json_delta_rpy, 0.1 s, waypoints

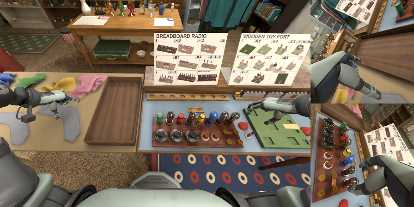R 365 -392 996, 0 0 -100, 74 67 -1, 51, tips 13 8 105, 20 71 106, 6 72 105, -8 34 55. L 402 388 975, 0 0 -100, -86 50 0, 61, tips 12 11 103, 13 -89 104, 5 -36 62, -9 -34 55. Base. Camera 126 13 1396, 59 0 -80, 2 -100 1

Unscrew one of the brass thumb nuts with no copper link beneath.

{"right": {"position": {"x": 1.6, "y": 1.5, "z": 0.0}, "rotation": {"roll": 0.2, "pitch": 0.3, "yaw": -0.4}, "grip": 0.64, "thumb": {"thumb_x": -0.3, "thumb_y": -0.6, "thumb_z": 0.3}, "index": {"index_x": 0.0, "index_y": -0.2, "index_z": -0.9}, "middle": {"middle_x": 0.0, "middle_y": 0.2, "middle_z": 0.0}, "ring": {"ring_x": 0.0, "ring_y": 0.5, "ring_z": -0.5}}, "left": {"position": {"x": 1.6, "y": 1.5, "z": -1.6}, "rotation": {"roll": -0.2, "pitch": 0.0, "yaw": -0.5}, "thumb": {"thumb_x": 0.1, "thumb_y": 0.0, "thumb_z": 0.0}, "index": {"index_x": 0.0, "index_y": -0.9, "index_z": -0.2}, "middle": {"middle_x": 0.0, "middle_y": 0.0, "middle_z": 0.1}, "ring": {"ring_x": 0.0, "ring_y": 0.0, "ring_z": -0.3}}, "base": {"forward": -13.0, "left": -11.0, "turn_left": 0.0}}
